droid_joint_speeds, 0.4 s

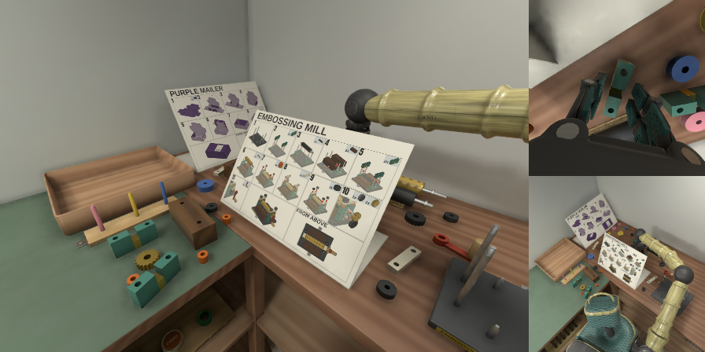R joints 121 6 69 77 124 82 -60, 769 168 57, -1 0 -100, 84 54 0, 45. Torso joints 404. Base. Camera 127 49 407, 74 48 -47, 55 -84 0

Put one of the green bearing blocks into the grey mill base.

[0.00, 0.01, 0.00, 0.01, 0.00, 0.00, 0.00, 0.91, 0.000, 0.000, 0.000, 0.000]
